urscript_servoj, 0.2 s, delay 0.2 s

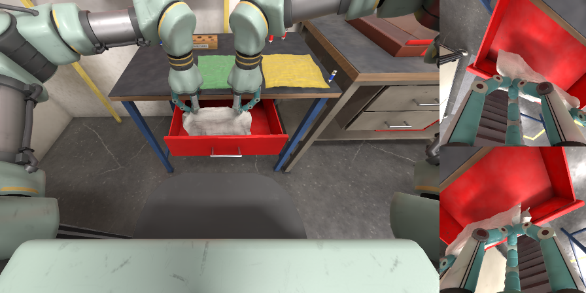R joints 122 18 -119 99 -88 83 15, 488 -83 846, 5 0 -100, -86 -50 -4, 0, tips 0 -8 145, 10 4 143, -5 2 144. L joints 104 27 -93 101 -114 109 10, 488 79 846, 5 0 -100, 87 -49 4, 1, tips 0 8 145, 11 -5 145, -5 -2 144. Torso joints 163. Base. Head 0 55. Camera 98 -17 1189, 57 1 -82, 0 -100 -1
servoj([2.1307, 0.3134, -2.0727, 1.7304, -1.5345, 1.4455, 0.2678]) # right
rq_move(255) # right
set_thumb([0.000, -0.008, 0.145]) # right
set_index([0.010, 0.004, 0.143]) # right
set_middle([-0.005, 0.002, 0.144]) # right
servoj([1.8224, 0.4653, -1.6251, 1.7707, -1.9915, 1.8938, 0.1765]) # left
rq_move(253) # left
set_thumb([0.000, 0.008, 0.145]) # left
set_index([0.011, -0.005, 0.145]) # left
set_middle([-0.005, -0.002, 0.144]) # left
set_torso([0.163])
set_base([0.000, 0.000, 0.0000])
set_head([-0.0017, 0.9609])

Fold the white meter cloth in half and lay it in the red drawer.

servoj([2.1175, 0.3207, -2.0675, 1.7615, -1.5167, 1.4518, 0.2813]) # right
set_thumb([0.000, 0.003, 0.138]) # right
set_index([-0.003, -0.002, 0.137]) # right
set_middle([0.010, -0.006, 0.134]) # right
servoj([1.8043, 0.4715, -1.6224, 1.7973, -1.9711, 1.9033, 0.1918]) # left
rq_move(255) # left
set_thumb([0.000, -0.003, 0.138]) # left
set_index([-0.005, 0.003, 0.135]) # left
set_middle([0.008, 0.005, 0.135]) # left
set_base([0.000, 0.000, -0.0004])
